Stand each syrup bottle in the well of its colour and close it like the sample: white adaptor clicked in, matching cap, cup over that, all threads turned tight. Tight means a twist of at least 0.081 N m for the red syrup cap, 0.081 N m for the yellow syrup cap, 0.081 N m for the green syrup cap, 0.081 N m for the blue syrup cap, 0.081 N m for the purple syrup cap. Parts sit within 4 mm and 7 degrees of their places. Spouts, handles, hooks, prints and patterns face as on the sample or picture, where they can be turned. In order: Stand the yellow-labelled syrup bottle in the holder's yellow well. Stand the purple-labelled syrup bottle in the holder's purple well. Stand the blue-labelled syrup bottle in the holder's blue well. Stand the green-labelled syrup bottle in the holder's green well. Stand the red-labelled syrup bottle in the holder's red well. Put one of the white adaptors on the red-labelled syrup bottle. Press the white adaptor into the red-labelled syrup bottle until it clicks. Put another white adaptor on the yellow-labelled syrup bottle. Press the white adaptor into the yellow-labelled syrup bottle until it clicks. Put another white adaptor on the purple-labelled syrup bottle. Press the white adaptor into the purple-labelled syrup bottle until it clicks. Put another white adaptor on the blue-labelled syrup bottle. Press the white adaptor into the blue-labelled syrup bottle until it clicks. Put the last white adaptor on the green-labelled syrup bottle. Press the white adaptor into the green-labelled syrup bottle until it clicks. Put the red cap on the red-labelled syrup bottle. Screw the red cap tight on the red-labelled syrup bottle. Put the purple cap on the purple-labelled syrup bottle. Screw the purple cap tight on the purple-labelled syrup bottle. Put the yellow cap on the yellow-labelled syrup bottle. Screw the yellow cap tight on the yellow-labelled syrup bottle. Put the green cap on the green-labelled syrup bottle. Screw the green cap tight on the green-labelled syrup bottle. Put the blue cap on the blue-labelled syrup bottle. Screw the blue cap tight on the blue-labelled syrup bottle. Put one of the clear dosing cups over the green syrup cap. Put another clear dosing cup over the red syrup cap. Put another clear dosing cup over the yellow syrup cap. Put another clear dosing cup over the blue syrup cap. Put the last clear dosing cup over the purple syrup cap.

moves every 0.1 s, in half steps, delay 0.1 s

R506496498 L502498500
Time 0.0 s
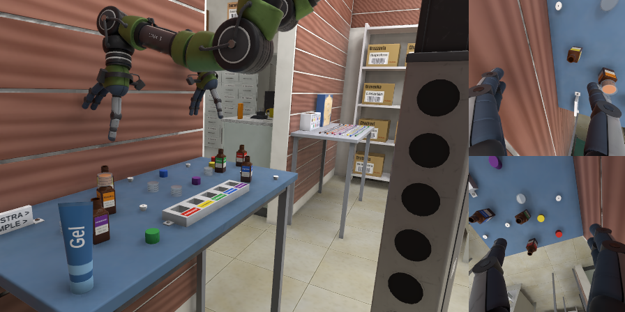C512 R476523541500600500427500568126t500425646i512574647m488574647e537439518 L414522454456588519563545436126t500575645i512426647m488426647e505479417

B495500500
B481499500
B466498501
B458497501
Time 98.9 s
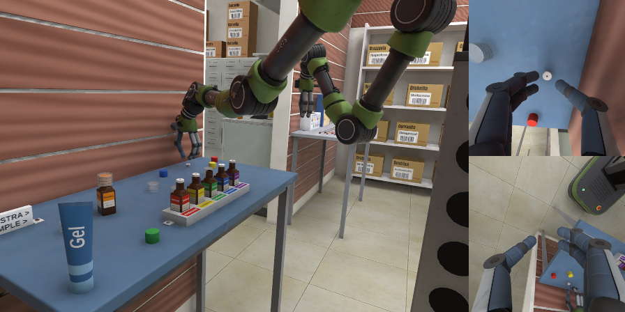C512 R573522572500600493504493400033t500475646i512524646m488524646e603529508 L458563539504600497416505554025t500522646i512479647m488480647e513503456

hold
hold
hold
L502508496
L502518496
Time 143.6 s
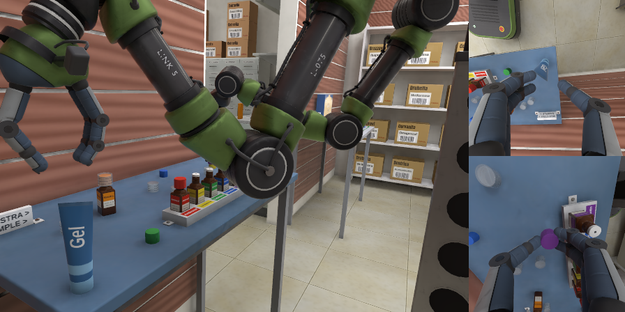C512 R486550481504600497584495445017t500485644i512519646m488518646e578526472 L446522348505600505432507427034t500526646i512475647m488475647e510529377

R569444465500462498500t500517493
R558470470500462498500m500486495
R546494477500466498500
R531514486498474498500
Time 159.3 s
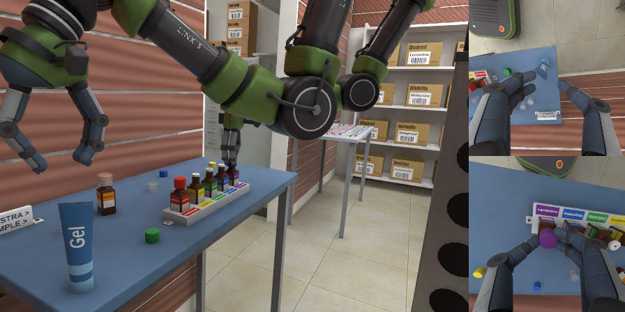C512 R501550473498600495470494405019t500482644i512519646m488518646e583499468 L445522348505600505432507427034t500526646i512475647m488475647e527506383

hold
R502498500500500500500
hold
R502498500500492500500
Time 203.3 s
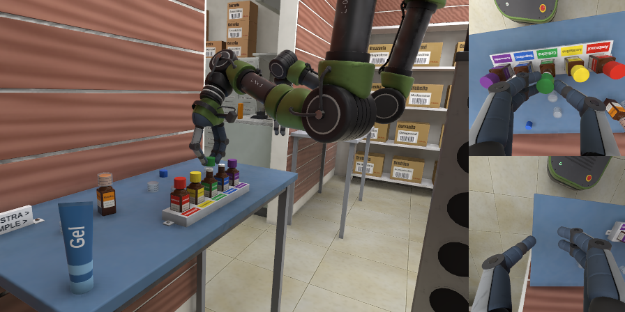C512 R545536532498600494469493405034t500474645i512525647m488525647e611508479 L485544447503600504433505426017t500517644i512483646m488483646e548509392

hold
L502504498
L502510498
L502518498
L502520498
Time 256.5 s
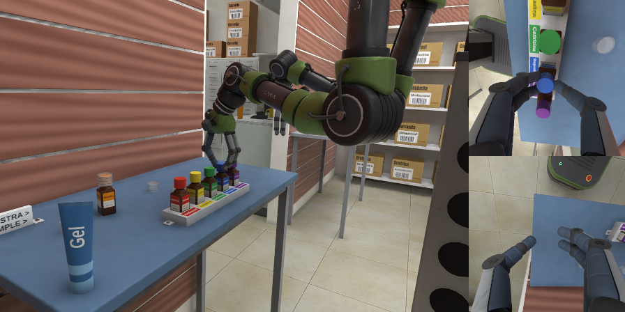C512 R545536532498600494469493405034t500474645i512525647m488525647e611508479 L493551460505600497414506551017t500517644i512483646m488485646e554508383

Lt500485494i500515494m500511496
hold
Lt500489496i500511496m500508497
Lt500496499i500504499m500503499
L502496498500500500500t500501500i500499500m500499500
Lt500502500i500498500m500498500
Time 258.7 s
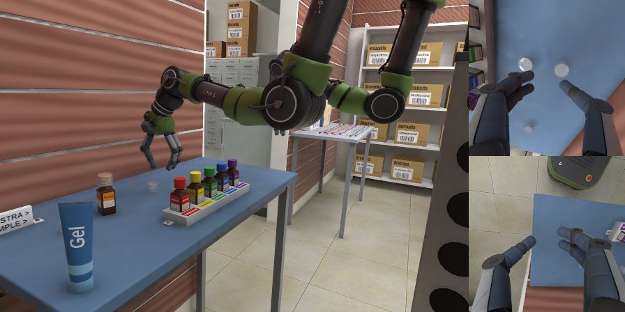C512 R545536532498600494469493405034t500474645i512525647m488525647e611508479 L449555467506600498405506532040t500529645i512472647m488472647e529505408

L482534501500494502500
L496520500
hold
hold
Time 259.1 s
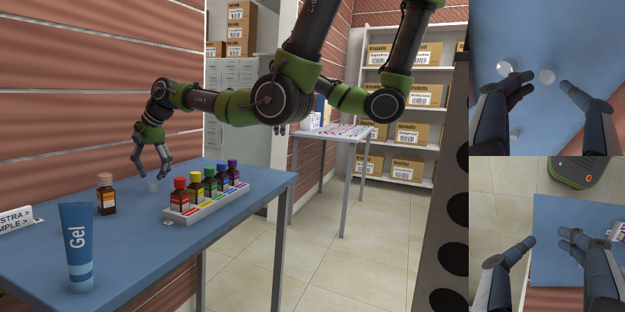C512 R545536532498600494469493405034t500474645i512525647m488525647e611508479 L443562468506600498404506528040t500529645i512472647m488472647e525504410

hold
L502512500
L502526500
L502534500
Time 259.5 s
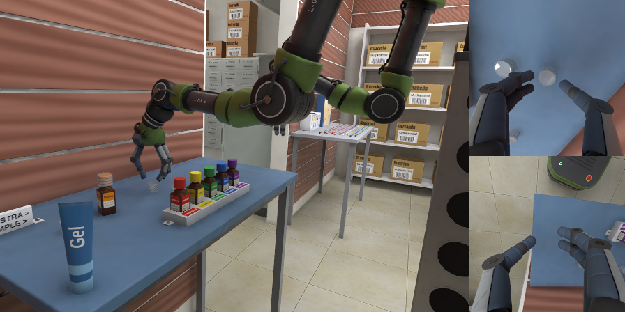C512 R545536532498600494469493405034t500474645i512525647m488525647e611508479 L443563468505600498404505528040t500529645i512472647m488472647e525504410

L502532500t500496500i500504500m500504500
L502524500t500495500i500505500m500505500
L502514500i500505500m500505500
Lt500495500i500505500m500505500
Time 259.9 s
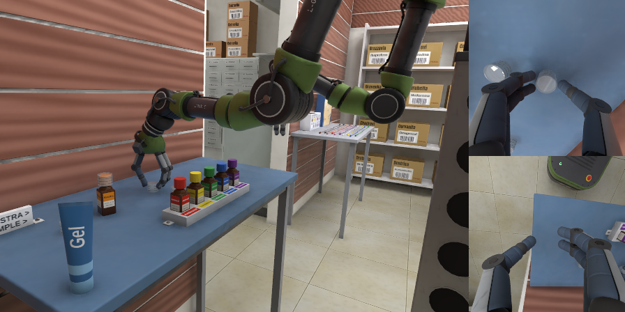C512 R545536532498600494469493405034t500474645i512525647m488525647e611508479 L443569468505600498404506528033t500526645i512475647m488476647e525504410

L502500498t500498500i500502500m500502500
Lt500494499i500505499m500505499
Lt500498500i500502500m500502500
Lt500494498i500505499m500505499
L502496500t500490496i500508497m500508497
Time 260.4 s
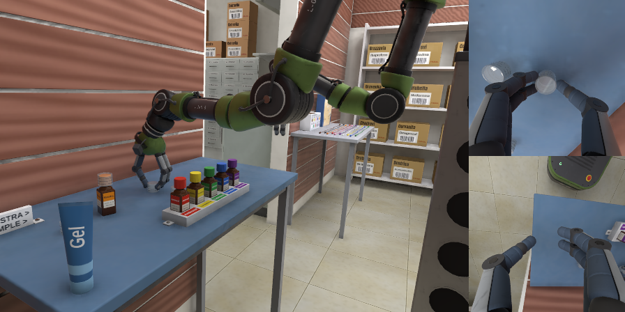C512 R545536532498600494469493405034t500474645i512525647m488525647e611508479 L443569468505600498404505528026t500522645i512478647m488479647e525504410

L506480498t500488496i500510497m500509497
L512462495i500510497m500510497
L533442482t500489496
L558430470
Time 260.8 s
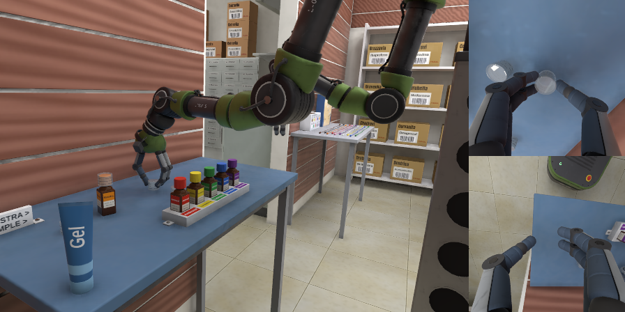C512 R545536532498600494469493405034t500474645i512525647m488525647e611508479 L444567468505600499404505528024t500521645i512480646m488480646e525504410

L583424458
L598424451
L606428446
L610430446
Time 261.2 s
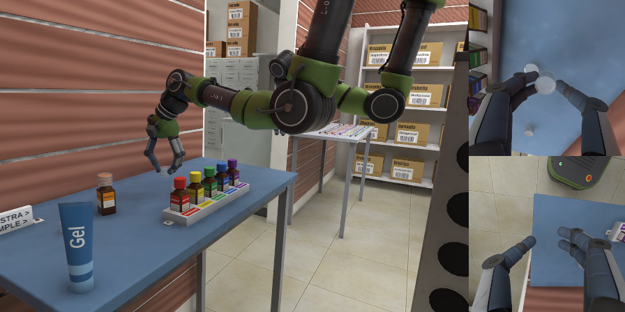C512 R545536532498600494469493405034t500474645i512525647m488525647e611508479 L456554462505600499404505528024t500520644i512480646m488480646e536507402

L608436446
L604444448
L592460455
L577478462
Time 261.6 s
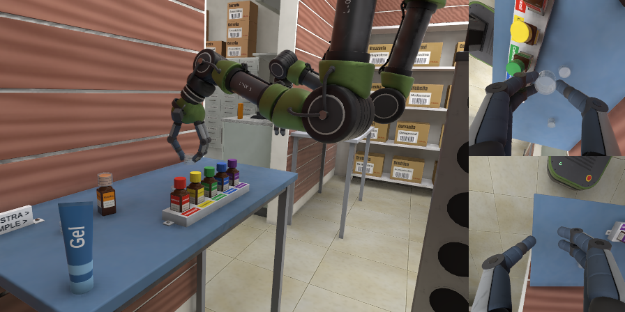C512 R545536532498600494469493405034t500474645i512525647m488525647e611508479 L474543453504600499404505528024t500520644i512479646m488480646e549509391

L554500474
L533514484
L515516493
L506510496
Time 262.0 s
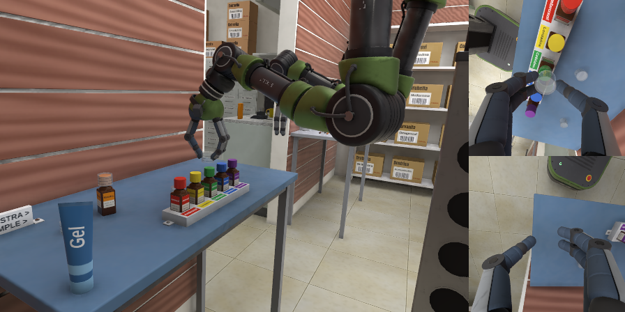C512 R545536532498600494469493405034t500474645i512525647m488525647e611508479 L485542448505600499404505528024t500520644i512479646m488480646e556508383

hold
hold
hold
L502504500
L500510502
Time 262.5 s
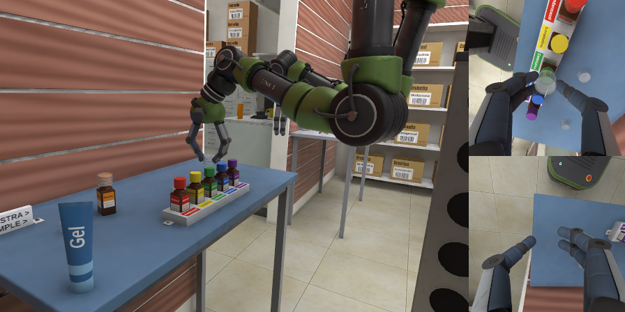C512 R545536532498600494469493405034t500474645i512525647m488525647e611508479 L485543447505600498404505528024t500520644i512479646m488480646e557508383

L500520502
L502524500
L502528498
L502528498
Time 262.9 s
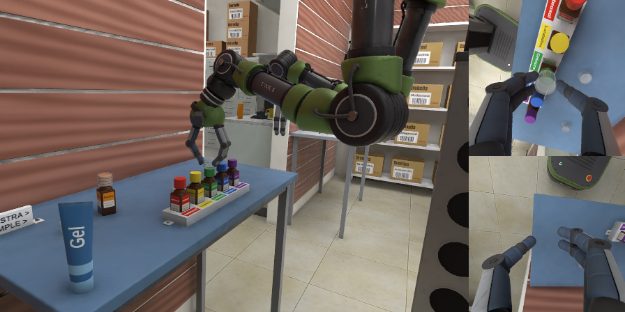C512 R545536532498600494469493405034t500474645i512525647m488525647e611508479 L485546448505600498404506528024t500520644i512479646m488480646e557508382

L502524498
L500518500
hold
hold
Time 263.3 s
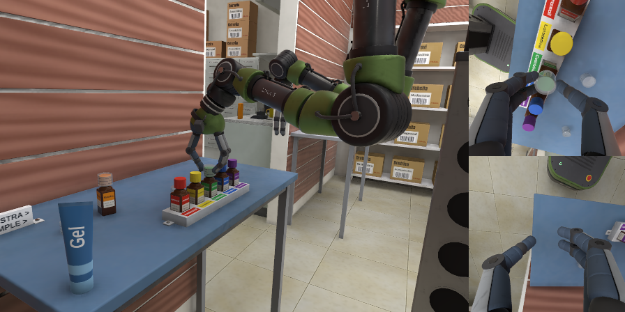C512 R545536532498600494469493405034t500474645i512525647m488525647e611508479 L485550448505600498404505528024t500520644i512479646m488480646e558508382

hold
L502498498t500492498i500508498m500508498
Lt500497499i500503499m500503499
L502496498t500501500i500499500m500499500
L500494498t500502500i500498500m500498500
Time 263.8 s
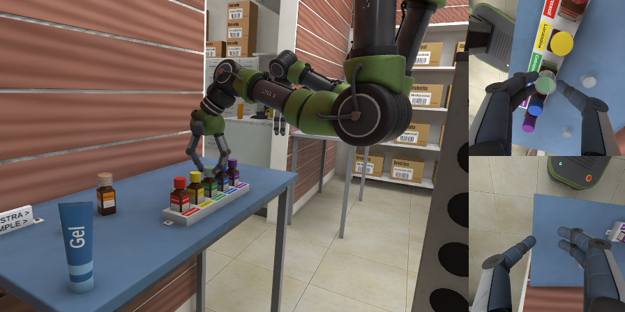C512 R545536532498600494469493405034t500474645i512525647m488525647e611508479 L485551448505600498404505528025t500521645i512479646m488480646e558508382

L500478498500496500500t500503500i500497500m500496500
L494462496500490500500t500504500i500496500m500496500
L479454484500484500500t500505500i500495500m500494500
L458456469500482500500
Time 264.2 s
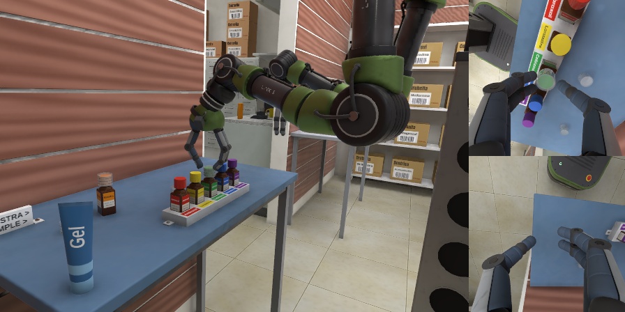C512 R545536532498600494469493405034t500474645i512525647m488525647e611508479 L485547447505600499403505525032t500525645i512476646m488476646e557508382

L434472451500480500500t500503501
L411490435500478500500
L397508424500478500500
L392518420500478500500
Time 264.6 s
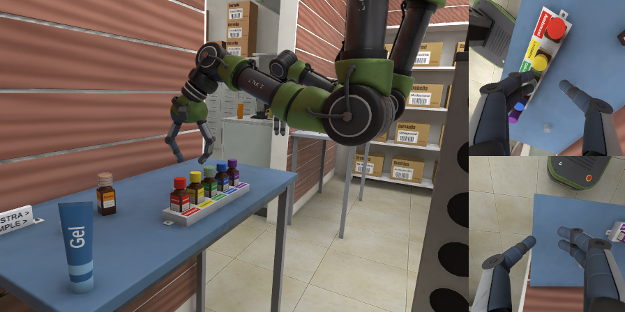C512 R545536532498600494469493405034t500474645i512525647m488525647e611508479 L473543439506600500401506512039t500529646i512473646m488472647e554509387

L390524419500478502500
L390524419500478502500
L390526419498478502500
L390526419498478502500
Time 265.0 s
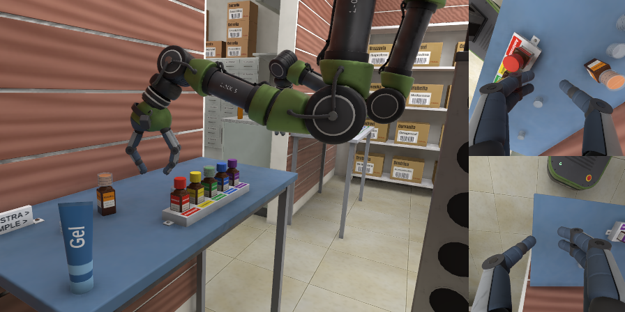C512 R545536532498600494469493405034t500474645i512525647m488525647e611508479 L453547425506600501400506499039t500529646i512473646m488472647e547509392

L390526419498478502500
L390526419500478502500
L392528422500478502500
L397532426500478502500
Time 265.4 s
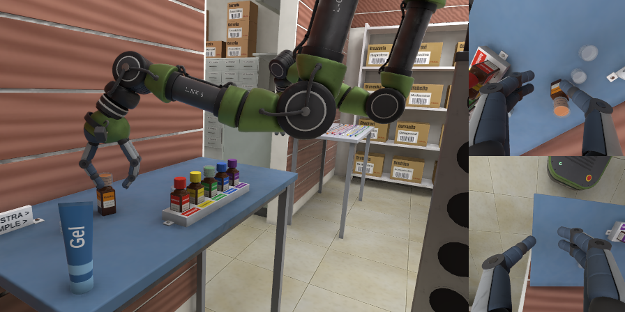C512 R545536532498600494469493405034t500474645i512525647m488525647e611508479 L434551411506600501401506486039t500529646i512473646m488472647e533508395

L413538437498480502500
L432542449498480502500
L458542469498484502500
L479534482500488502500
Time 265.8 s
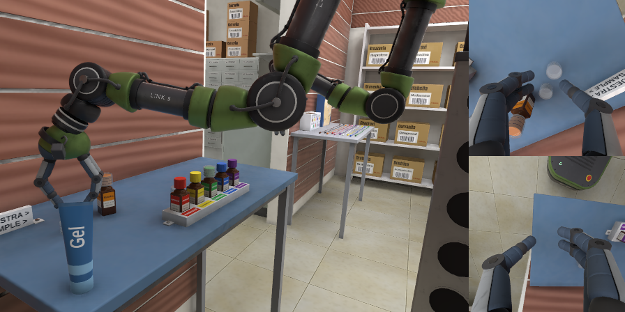C512 R544536532498600494469493405034t500474645i512525647m488525647e611508479 L419558401506600502404506474039t500529646i512473646m488472647e520504395

L494522496
hold
hold
hold
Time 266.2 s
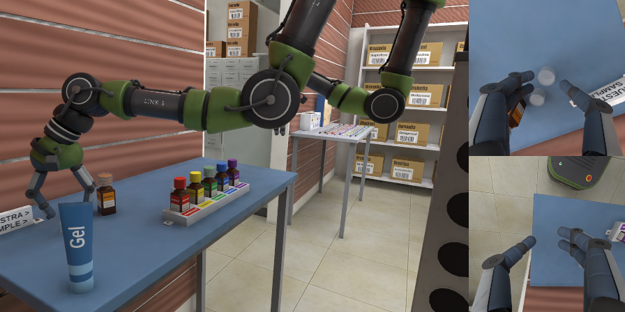C512 R545536532498600494469493405034t500474645i512525647m488525647e611508479 L417562399505600502405506470039t500529646i512473646m488472647e517503394

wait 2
L502510500
L502524498
L504532498
L504530500t500495500i500504500m500504500
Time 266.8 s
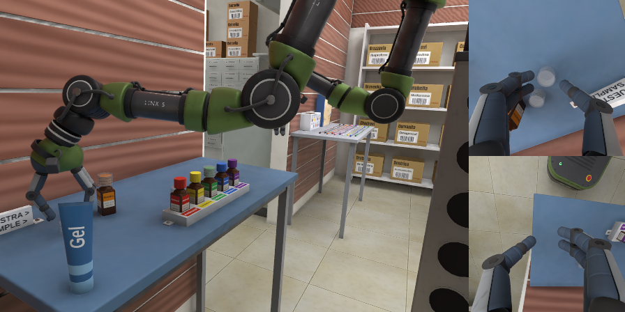C512 R545536532498600494469493405034t500474645i512525647m488525647e611508479 L417564400505600502405506470039t500529646i512473646m488472647e517503394

L502522500i500505500m500505500
L502514500t500494500
Lt500495500i500505500m500505500
Lt500498499i500501500m500501500
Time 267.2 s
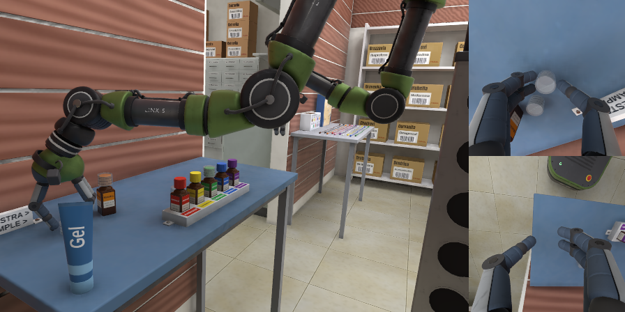C512 R544536532498600494469493405034t500474645i512525647m488525647e611508479 L417569399505600502405506470031t500524646i512476646m488476647e517503395

Lt500494498i500504499m500505499
Lt500490496i500507498m500508498
Lt500487496i500510497m500510497
L504496500
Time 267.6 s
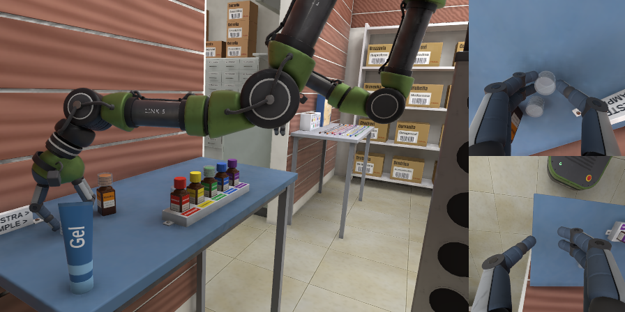C512 R545536532498600494469493405034t500474645i512525647m488525647e611508479 L417569399505600502405506470025t500521645i512479646m488478646e517503394

L508482503m500510497
L518468505i500510497
L541452517
L566444527
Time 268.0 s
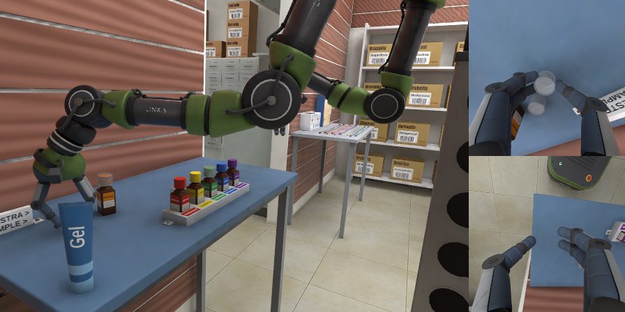C512 R544536532498600494469493405034t500474645i512525647m488525647e611508479 L418567400505600502405506470024t500520645i512479646m488478646e518504394

L589438537
L603436542
L611438545
L615438545
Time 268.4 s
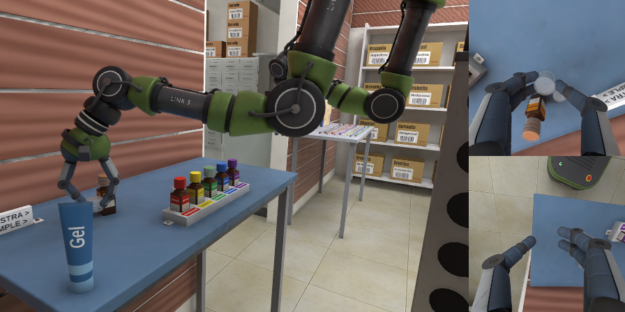C512 R545536532498600494469493405034t500474645i512525647m488525647e611508479 L431557405505600502405505470024t500520645i512479646m488479646e530507394

L615440545
L615440547
L611446545
L605452542
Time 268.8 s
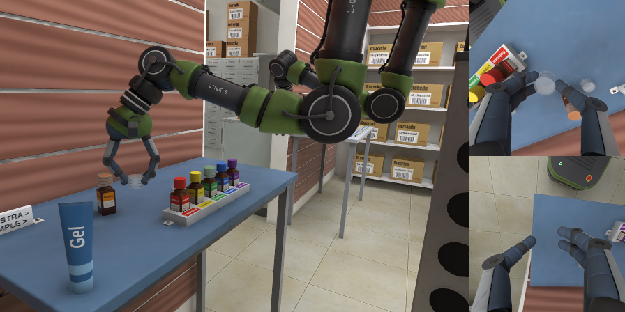C512 R545536532498600494469493405034t500474645i512525647m488525647e611508479 L450547413504600502405505470024t500520645i512479646m488479646e545509392

L593468537
L576484530
L553504520
L531516512
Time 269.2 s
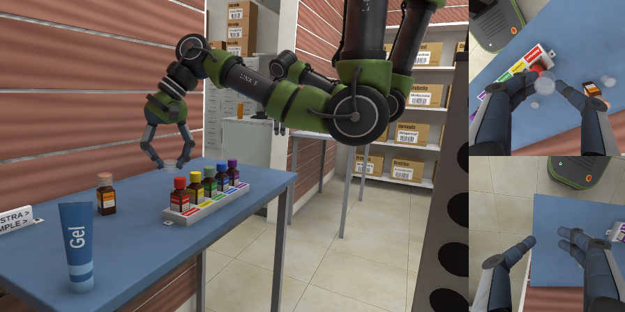C512 R545536532498600494469493405034t500474645i512525647m488525647e611508479 L467541420505600502405505470024t500520645i512479646m488479646e556509388

hold
L506508502
hold
hold
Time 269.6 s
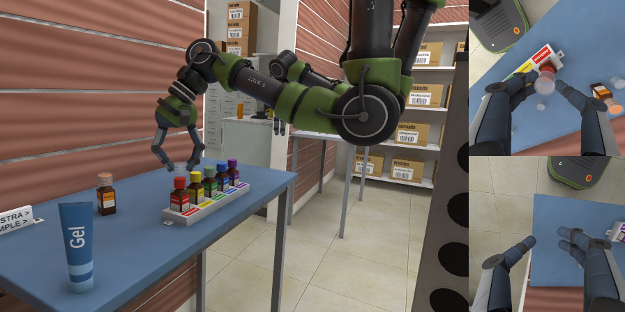C512 R545536532498600494469493405034t500474645i512525647m488525647e611508479 L471543422505600502405505470024t500520645i512479646m488479646e558508386

hold
L500504498
L498512498
L498520498
L500524500
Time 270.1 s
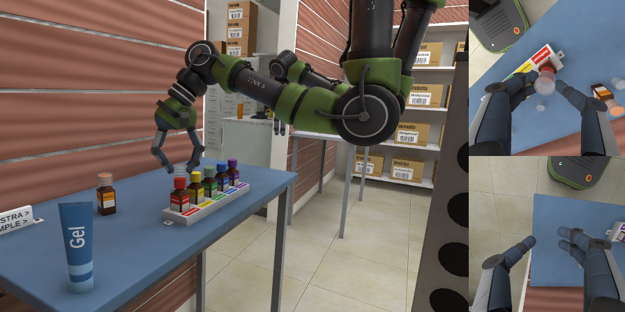C512 R545536532498600494469493405034t500474645i512525647m488525647e611508479 L470544421505600502405506470024t500520645i512479646m488479646e558508386

L502528500
L502530500
L502526498
L502518498
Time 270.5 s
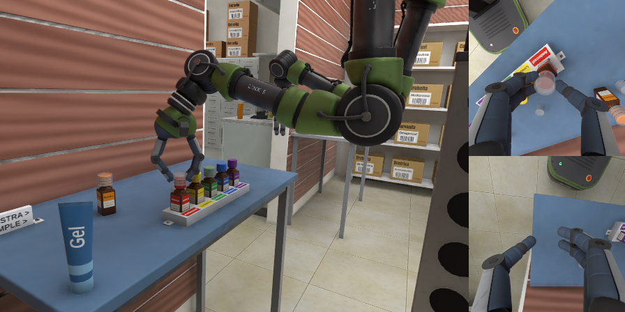C512 R545536532498600494469493405034t500474645i512525647m488525647e611508479 L470549422505600502405506470024t500520645i512479646m488479646e559508386

hold
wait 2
Lt500495499i500505499m500505499
L502498500t500499500i500500501m500500501
L502496500t500501500i500498500m500498500
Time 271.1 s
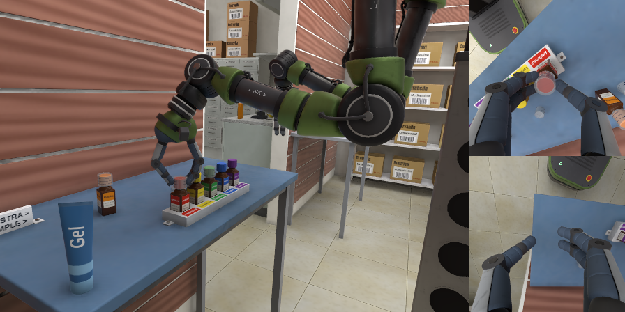C512 R545536532498600494469493405034t500474645i512525647m488525647e611508479 L470551421505600502405506470024t500520645i512479646m488479646e559508385

L500494500500498500500t500503500i500497500m500497500
L500482498500490500500t500504499i500496499m500496499
L496468498500482500500t500506500i500495500m500495500
L486452497500470500500
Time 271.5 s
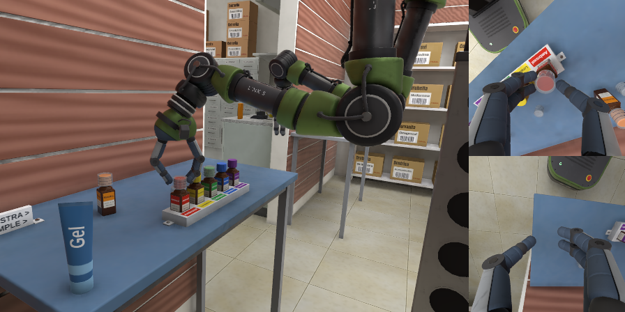C512 R545536532498600494469493405034t500474645i512525647m488525647e611508479 L470549421505600502406506467031t500524645i512476646m488475646e559508386

L468444494500462500500t500504500
L443442490498458500500t500502500m500499500
L419448488498456500500
L401452484500456500500t500501501
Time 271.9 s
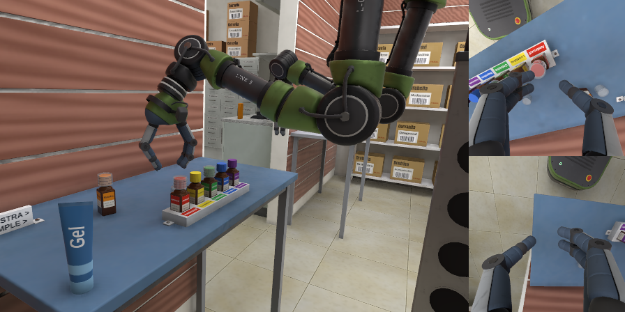C512 R545536532498600494469493405034t500474645i512525647m488525647e611508479 L464540420505600503415505448039t500528645i512473646m488472647e552509390

L393454484500456500500
L391452482500456500500
L391452482498456500500
L395454482500456500500
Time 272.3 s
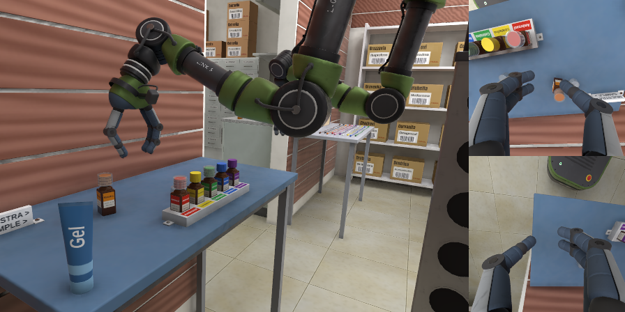C512 R544536532498600494469493405034t500474645i512525647m488525647e611508479 L447533418504600504429506430040t500529646i512473646m488472646e532507398

L401456482500456502500
L413460485500456502500
L427468488498458502500
L443490490498458500500
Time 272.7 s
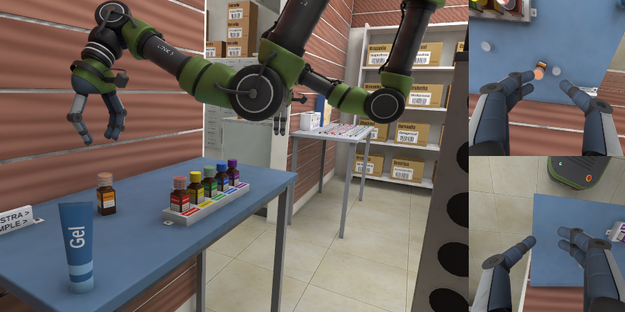C512 R544536532498600494469493405034t500474645i512525647m488525647e611508479 L429526415503600505450506413040t500529646i512473646m488472646e513501403

L456514493500456500500
L468546496500456500500
L478570496500456502500
L484594497500456502500
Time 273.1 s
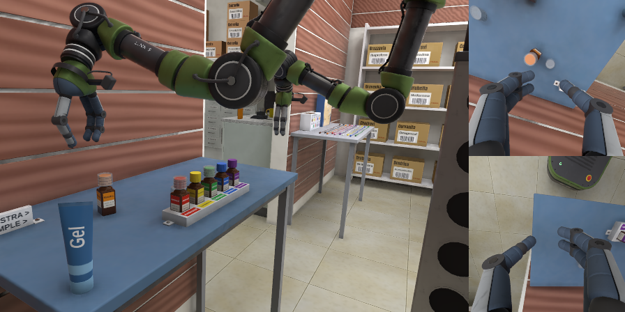C512 R545536532498600494469493405034t500474645i512525647m488525647e611508479 L420529414502600505478506403040t500529646i512473646m488472646e503496405

L490608497500456502500
L494612498500456500500
L498606498500456500500
L498590500500456502500
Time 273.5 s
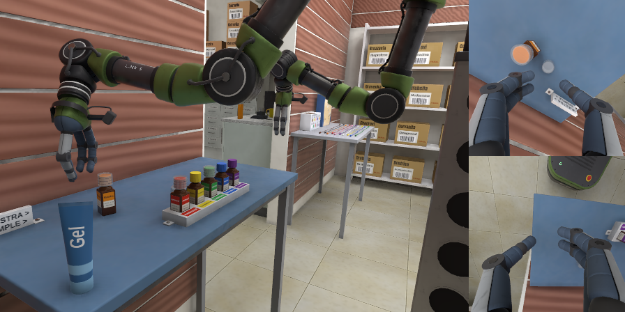C512 R545536532498600494469493405034t500474645i512525647m488525647e611508479 L417548414500600505504505400040t500529646i512473646m488472646e500494405

L500576500500458502500
L502554500500468502500
L504536500500478500500
L504518498
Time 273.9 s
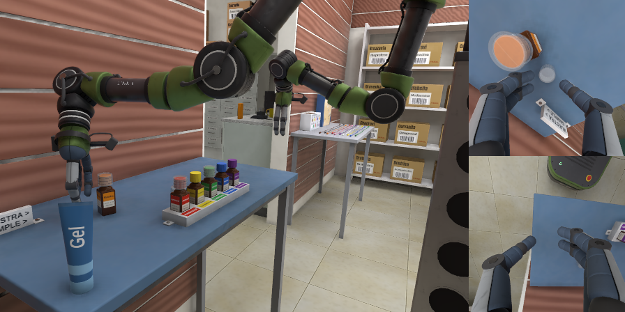C512 R544536532498600494469493405034t500474645i512525647m488525647e611508479 L417560414499600505525505403040t500529646i512473646m488472646e496492405

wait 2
L502498500
hold
L502500500
L502510500
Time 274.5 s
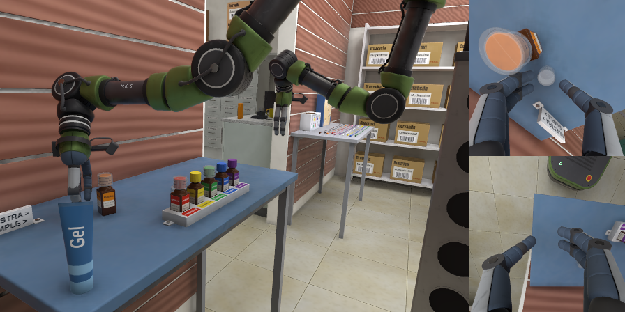C512 R545536532498600494469493405034t500474645i512525647m488525647e611508479 L417562413499600505529505405040t500529646i512473646m488472646e495491405

L504524498
L504530498
L504530498t500495500i500504500m500504500
L502522500t500494500m500505500
